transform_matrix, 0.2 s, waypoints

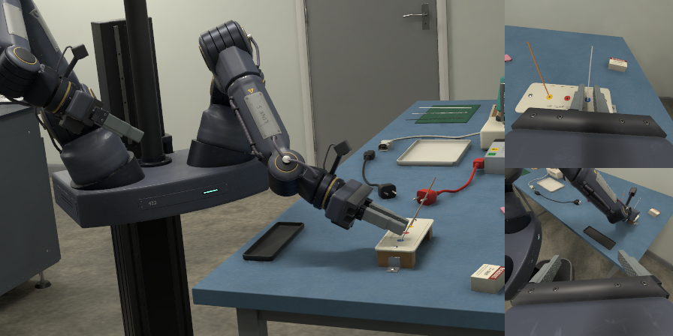R 429 -189 1099, 6 80 -59, 100 -3 6, 110. L 721 193 911, 68 61 -41, 67 -75 0, 16. Camera 1897 -607 1373, -89 40 -23, 43 90 -9
right matrix: -0.035 0.998 0.061 0.429 0.595 -0.028 0.803 -0.189 0.803 0.064 -0.593 1.099; gripper: 0.110
left matrix: 0.305 0.665 0.681 0.721 0.271 -0.747 0.607 0.193 0.913 -0.001 -0.408 0.911; gripper: 0.016

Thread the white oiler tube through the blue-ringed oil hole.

right matrix: -0.036 0.997 0.062 0.430 0.596 -0.028 0.803 -0.189 0.802 0.065 -0.593 1.099
left matrix: 0.428 0.664 0.614 0.687 0.374 -0.748 0.548 0.162 0.823 -0.005 -0.568 0.944; gripper: 0.040
